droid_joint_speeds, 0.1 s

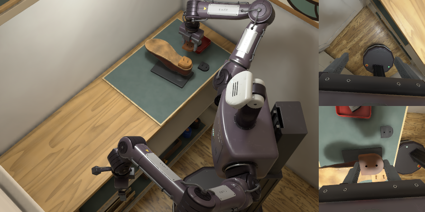R joints 39 139 -58 115 -67 30 27, 192 -579 202, 0 0 -100, -82 57 0, 55. L joints 139 26 -127 98 -72 41 154, 490 149 269, 0 0 -100, 0 -100 0, 110. Torso joints 686. Base. Camera 386 670 1669, -2 -52 -85, -100 2 1

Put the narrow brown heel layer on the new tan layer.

[0.14, -0.02, 0.28, 0.56, -0.08, -0.09, 0.60, 0.60, 0.00, -0.01, 0.00, 0.00, 0.00, 0.00, 0.00, 0.00, 0.000, 0.000, 0.000, 0.00]
